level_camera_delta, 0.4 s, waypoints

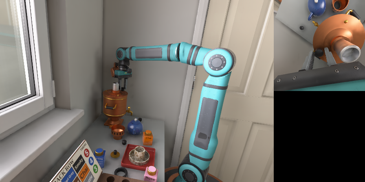R -71 316 1046, 0 100 0, -74 0 -68, 34. Camera 558, 2 30 95, 100 -8 0

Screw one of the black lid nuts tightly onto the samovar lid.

R500502500500487500501
